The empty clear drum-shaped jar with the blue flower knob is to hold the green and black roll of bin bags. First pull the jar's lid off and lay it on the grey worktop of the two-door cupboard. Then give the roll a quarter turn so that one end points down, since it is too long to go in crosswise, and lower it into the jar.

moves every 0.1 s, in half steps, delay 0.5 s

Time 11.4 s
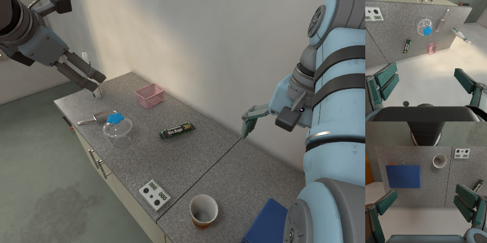C542 R555572310500600500428500569120e536534256 L448549350508573568425460553120e388509287

hold
R500502500 L500502500
R500510500e500510500 L500510500e500510500
R500522500e500522500 L501522498e501522498
R501532498e500534500 L501532498e502532496
R501538498e500538500 L500538500e500540500
R499548497e500542500 L500546500e498548506
R498550499e500544500 L500550500e498550506
R498546499e500544500 L500546500e499546502
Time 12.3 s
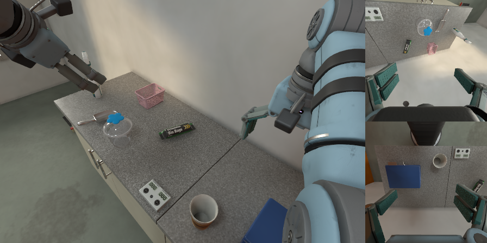C542 R555575310500600500428500569120e536536256 L448552350509573568425460553120e387511288

R501544498e500542500 L500544500e500544500
R501544498e500544500 L501542498e500544500
R501546498e500546500 L501546498e499546502
R499544497e500544500 L500544500e499544502
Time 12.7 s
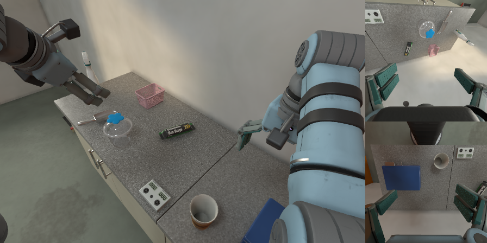C542 R555585311500600499428500569120e536546256 L448562350509573568425460553120e387522289

R499542497e500544500 L500542500e500542500
R499540497e500544500 L498542499e501542498
R501544498e500546500 L499544497e499546502
R501546498e502546501 L501544498e500544500
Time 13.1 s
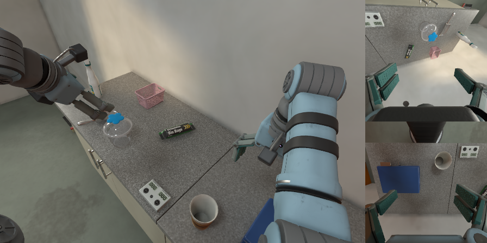C542 R555596311500600500428500569120e536556256 L448572350509573568425460553120e387532289

R499544497e500546500 L500544500e500542500
R499544497e500544500 L500542500e500542500
R500546500e500544500 L500544500e500544500
R500544500e500546500 L501544498e499544502
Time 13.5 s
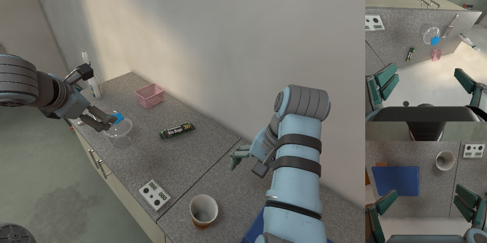C542 R555605310500600500428500569120e536566256 L448582350509573568425460553120e387542289

R499542497e500544500 L501544498e500542500
R499538497e500544500 L500538500e502538496
R501530498e500542500 L500530500e504532491
R501520498e500528500 L501518498e503522493
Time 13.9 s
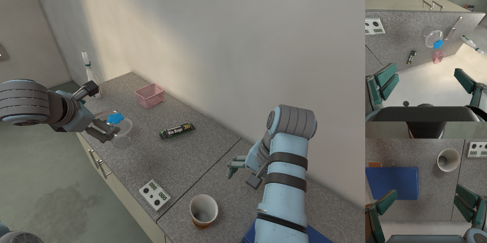C542 R555616310500600500428500569120e536576256 L448592350508573568425460553120e387552288

R501510498 L501508498
hold
hold
hold
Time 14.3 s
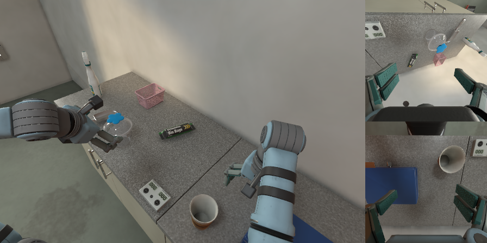C542 R555624310500600500428500569120e536585256 L448600350508573568425460553120e388560287

hold
L499498502502498496500
L497490512501490487500
L492480525501476472500
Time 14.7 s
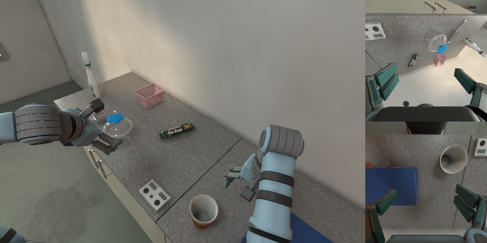C542 R555625310500600500428500569120e536586256 L448601350508573568425460553120e388561287

L486470540501462455500
L476462553502450438500
L466462566499438424500
L454466574494426411500
L445476579489416402500
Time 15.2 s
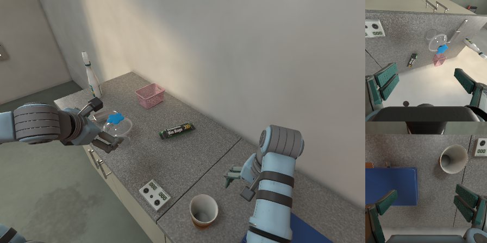C542 R555625310500600500428500569120e536586256 L447600352510572568420465548120e386563289

L440494581481410396500
L440516581474406391500
L445540579465404392500
L457562571458406398500
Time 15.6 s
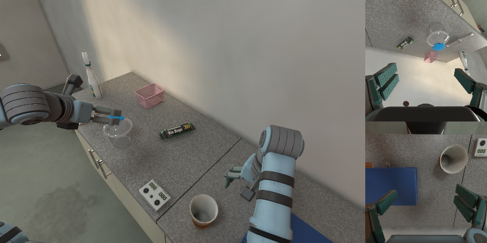C542 R555625310500600500428500569120e536586256 L441592364517567573402515510120e381578298

L474578561453408406500e543578557
L493588549450412418500e550568551
L509590536449420431500e553558544
L519582523453434446500e552548537
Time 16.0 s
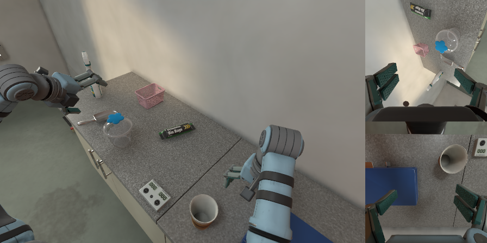C542 R555625310500600500428500569120e536586256 L428592382522565573458574447120e383596312

L525570513459444459500
L524554506467458471500
L519538501477472482500
L511518500489486491500
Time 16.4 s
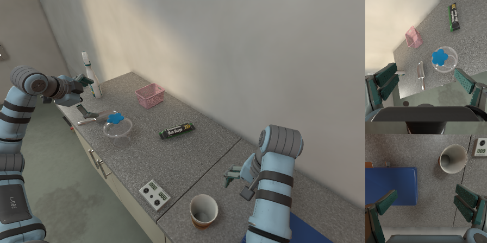C542 R555625311500600500428500569120e536586256 L424610395526575561550544426120e393611323

hold
L501500498
hold
hold
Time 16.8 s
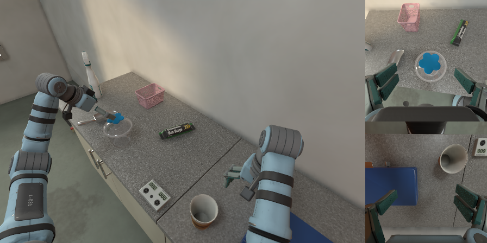C542 R555625310500600500428500569120e536586256 L429624398529583548583504444120e401618328

R500500500 L507518505499496502485
L512536512497492501476
L515544517
L514542519500496500500
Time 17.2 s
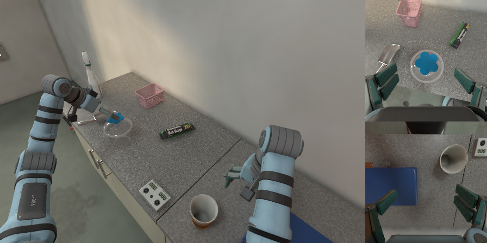C542 R555625310500600500428500569120e536586256 L430625398529583547585500447120e402618328

L511530515
L507518509
L502508505
L500502500
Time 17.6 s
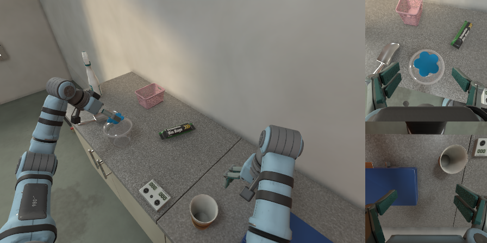C542 R555625310500600500428500569120e536586256 L431631400527584547587500450097e403621328

hold
L500500500500500500460
L500500500500500500460
L500500500500500500460
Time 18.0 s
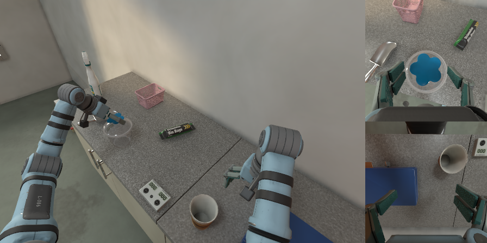C542 R555625310500600500428500569120e536586256 L433637403527584547587500451096e404623329

L501498498500500500469
hold
hold
L500500500
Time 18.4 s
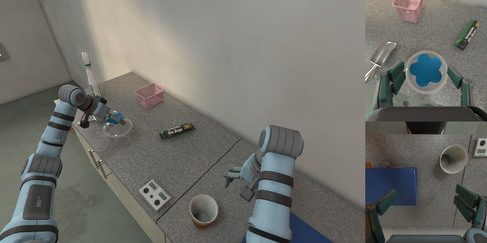C542 R555625310500600500428500569120e536586256 L433637403527584547587500451090e404623329

hold
hold
R506500502504508506500e507492494 L505480498500502500500
R511500505508516512500 L513462495501504498500
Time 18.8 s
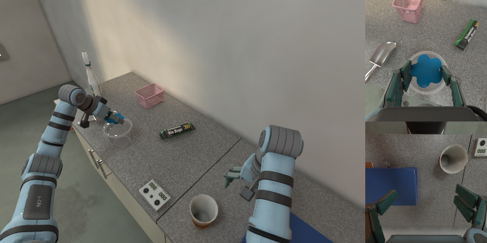C542 R555625310500600500428500569120e536586256 L433637403527584547587500451066e404623329

R517498507511520515500e527520492 L544462484504512495500
R520498509514524519500e535526495 L577466472506520492500
R521498507513526521500e532514490 L593474463505526489500
R520496509512528522500 L599482459504530486500
R520494509512526522500 L601492460502528486500
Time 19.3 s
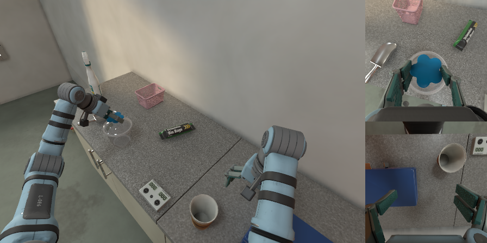C542 R556625311496600503432495573120e538586255 L434633403528584547587499450066e407622330

R518492508512526522500e531514489 L602498463501528487500
R518494508512526522500 L605500466501528487500
R520496509510526522500 L605502472501526487500
R518498508510526524500 L610502477501524487500
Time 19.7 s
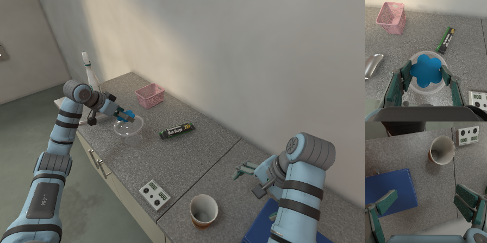C542 R560624313482597515450478584120e545589253 L453627395541580544577496436066e412625332

R517496507509526525500 L609502483503522488500
R515496511509526525500 L610498485504522491500
R515500511507524525500 L606494486503520493500
R514502512507524525500 L607490482502518494500
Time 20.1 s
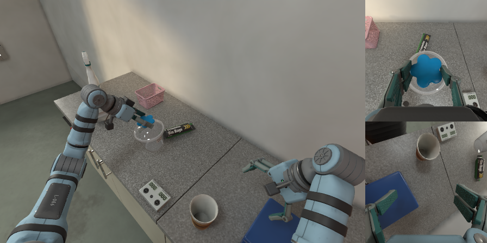C542 R564623315470591528473464589120e552592251 L476627388556575535562491422066e424629334

R511502515507524525500 L604486479502518496500
R510506517506524526500 L604480470501518498500
R509508519506524526500 L601478462501516498500
R509508519506524526500 L595476455501516498500
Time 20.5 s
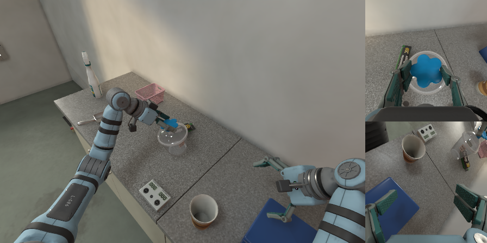C542 R567623317460583540499456590120e557595248 L500627385565571526547489413066e443631335

R507510520506524526500 L593472450498518499500
R503512523507524529500 L588468441496518498500
R503514523507522529500 L583466437497516497500
R501516522507522529500 L577466435499516497500
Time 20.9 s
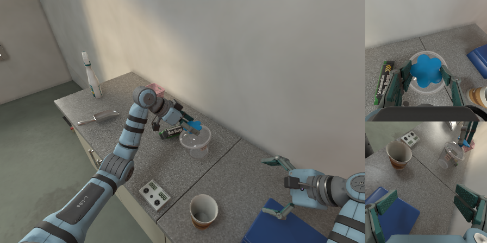C542 R569624321453572551524455586120e560600247 L523624379569571517535488407066e462625332

R500516522505522528500 L566468436498514499500
R500516522505522528500 L549476449498510499500
R498516521507522529500 L531484467499508497500
R496518520507522529500 L514490482
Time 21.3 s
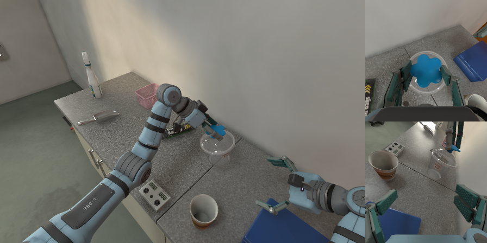C542 R571627326449559562548460578120e562610246 L542618367571571506522486403066e476617326

R495520517507522529500 L502496494
R495520513508522527500
R494520510508522527500
R495520507508520527500
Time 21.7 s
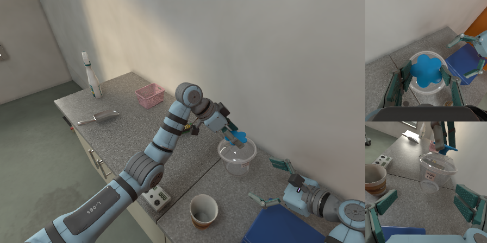C542 R571630330449546573568470566120e562622245 L554613356571571499513485402066e484611321

R494516504506518526500
R493510501507514520500
R494506500505510515500
hold
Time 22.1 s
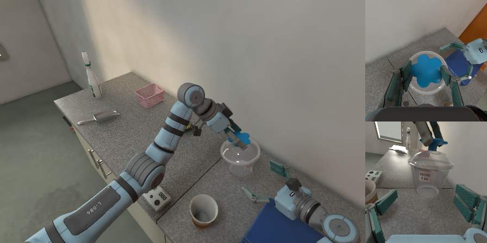C542 R570634334455532583584483552120e558636243 L554612355571570498513485402066e484611321

hold
hold
R491506522
R481510546
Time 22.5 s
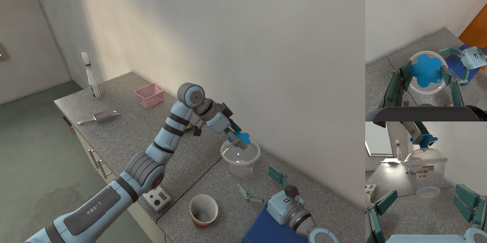C542 R569637334460521589591495542120e554646240 L554612355571570499513485402066e484611321

R474512563
R470514567
R472514556
R482510538
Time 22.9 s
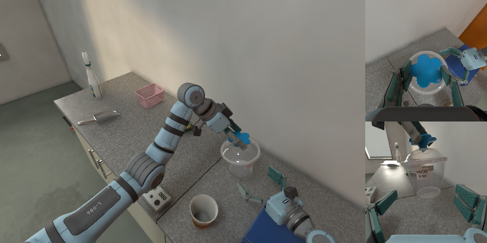C542 R568638336460521589591496542120e554645241 L554612355571570499513485402066e484611321

R491506522
R495502513
R500500506
R501500503
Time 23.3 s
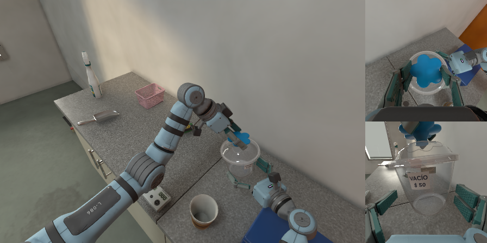C542 R562641349459520589590496543120e551635249 L554612355571570499513485402066e484611321

hold
R500500500500500500464
hold
hold
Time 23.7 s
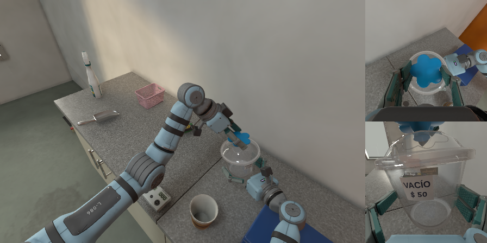C542 R560642353460521589591496542120e551631251 L554612355571570499513485402066e484611321

hold
hold
hold
hold
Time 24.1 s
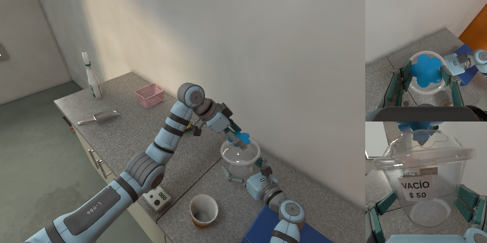C542 R560642353460521589591496542109e551630251 L554612355571570499513485402066e484611321

hold
L500494500
L498490499
L496484500
L495480502
L495478502
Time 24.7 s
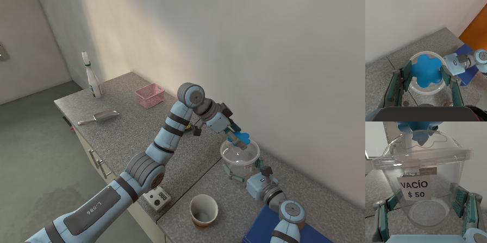C542 R560642353460521589591496542101e551630251 L554612355571570499513485402066e484611321

L494474504
L492474503
L493476501
L498486499
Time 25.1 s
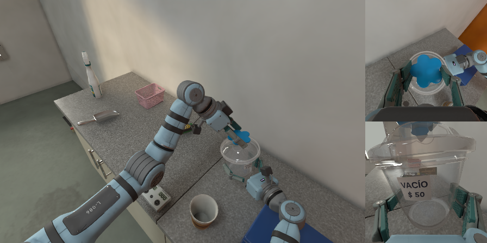C542 R560642353460521589591496542101e551630251 L553610356571570498513485402066e483608321

hold
L500500500
hold
L497500503
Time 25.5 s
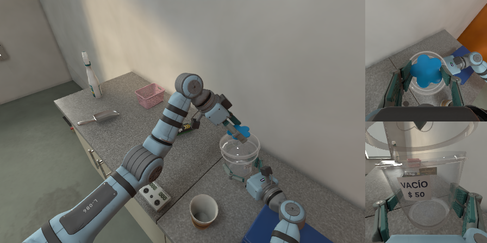C542 R560642353460521589591496542101e551630251 L552604356571570498513485402066e483603321

L480498522501494503500
L461498547503486503500
L442506567505480504500
L433516578504476506500
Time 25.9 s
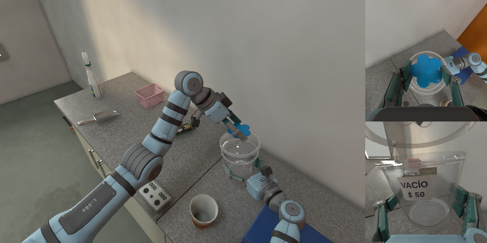C542 R560642353460521589591496542101e551630251 L552604356571570499513485402066e483603321

L433534576504476510500
L436552569505474513500
L449574555505476513500
L461590542503478514500
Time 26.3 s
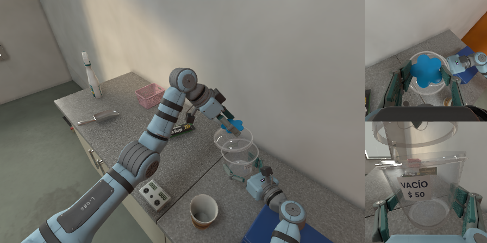C542 R560642353460521589591496542101e551630251 L544604366570572506522487403066e478602325

L471602529501480513500
L478606517499482513500
L480606511499484513500
L482600507500484511500
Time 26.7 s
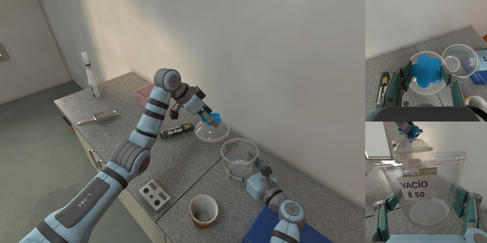C542 R560642353460521589591496542101e551630251 L531615381561576520540492409066e472610329

L483588504501486509500
L488576502501490507500
L492562499500494504500
L494550498
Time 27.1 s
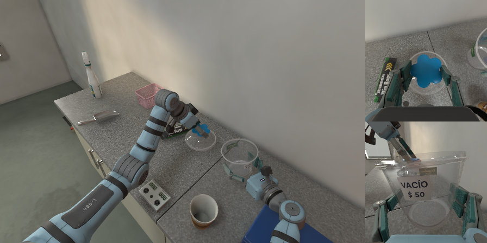C542 R560642353460521589591496542101e551630251 L525638386551581528553497415066e470626328

L498536499
L498524499
hold
L500502500
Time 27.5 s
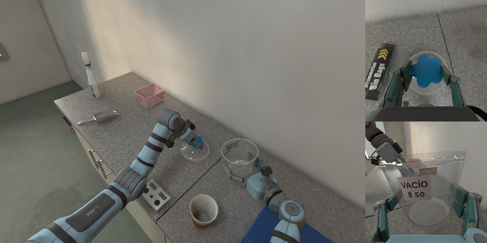C542 R560642353460521589591496542101e551630251 L522656386544584532560500420065e468638325

hold
hold
L501498498500498500530
hold
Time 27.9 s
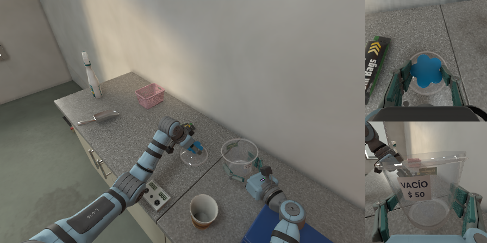C542 R560642353460521589591496542101e551630251 L522662386544584533560500420065e467642324

L498500499
hold
hold
hold
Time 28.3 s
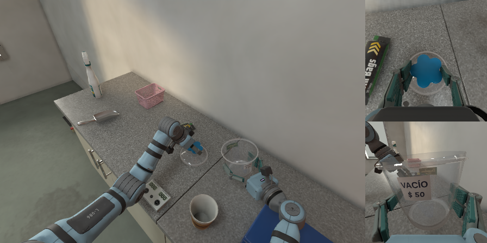C542 R560642353460521589591496542101e551630251 L522662386544584533560500420067e467642324

hold
hold
L495472496
L493444491498502499500
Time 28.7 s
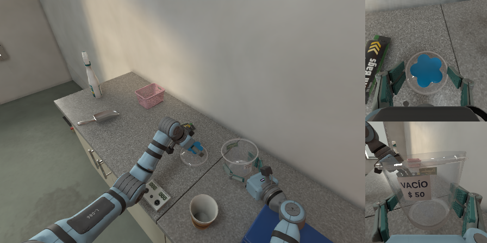C542 R560642353460521589591496542101e551630251 L522662386543584533560500420096e467642324

L507422483493510495500
L523408477489516491500
L534404475488520488500
L542408472486522486500
L545412465485522485500
L547414459486522486460
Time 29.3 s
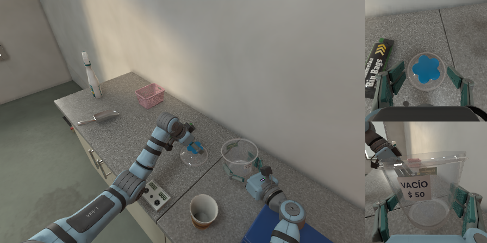C542 R560642353460521589591496542101e551630251 L522652385546584530558497419096e468637326

L551428452488520486460
L550442447489518489460
L539462458492512492465
L528478470495508496500
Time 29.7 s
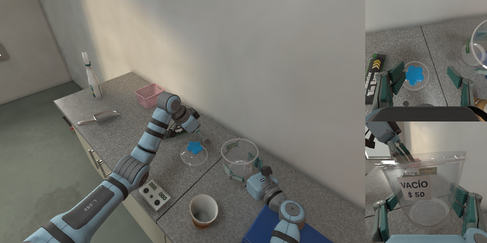C542 R560642353460521589591496542101e551630251 L531632378557581513544483412096e472619328

L513490484
hold
hold
L515518500501500498495
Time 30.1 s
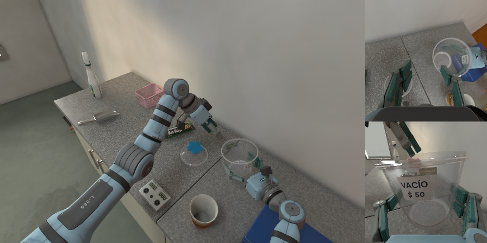C542 R560642353460521589591496542101e551630251 L541619368563577499531474408050e477607326

L533538499
L542546498
L540544497
L529534499
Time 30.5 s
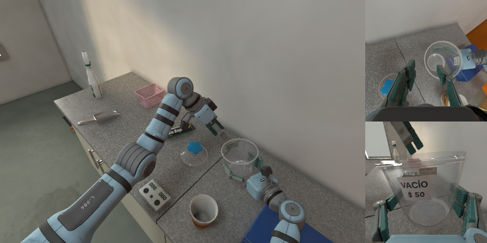C542 R560642353460521589591496542101e551630251 L542618366564577497529473408051e478606326

R498498499 L518522499
L509510499
L502504501
hold
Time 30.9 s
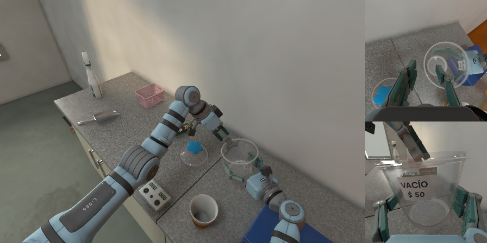C542 R560642353460521589591496542101e551630251 L551627366564576497528472408046e481608323

L500500500500500500460
L500498500500500500460
L500498500500500500460
L498500499500500500462
